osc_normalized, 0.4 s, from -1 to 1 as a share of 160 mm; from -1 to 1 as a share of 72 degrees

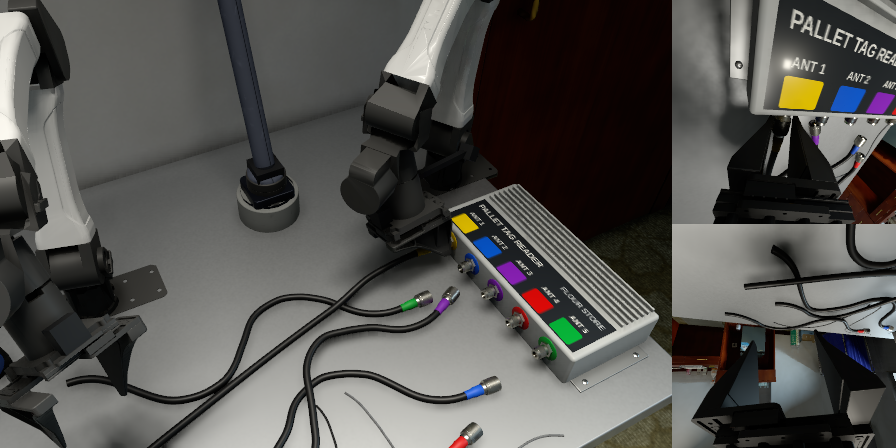R 318 -332 127, 58 22 -79, -46 88 -9, 75. L 219 187 35, 30 13 -94, 95 1 30, 23. Camera 742 -267 747, -63 33 -70, 46 89 0

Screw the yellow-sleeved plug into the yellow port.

[0.000, 0.000, 0.000, 0.000, 0.000, 0.000, -1.00, -0.024, -0.003, 0.004, -0.001, -0.006, -0.002, 0.39]
